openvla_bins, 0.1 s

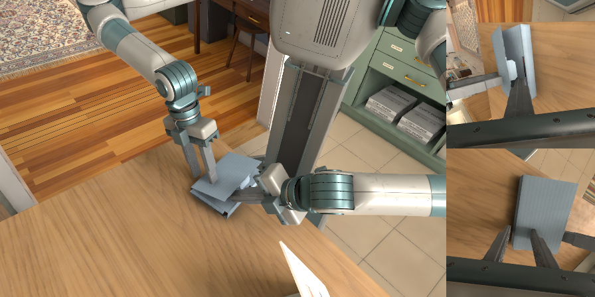R -48 66 800, 19 80 57, 78 23 -59, 45. L 33 116 762, -62 14 77, 51 82 26, 0. Base. Camera 669, 5 -69 -72

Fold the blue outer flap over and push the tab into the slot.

128 128 128 127 128 128 90 129 127 126 128 128 128 0 128 128 128
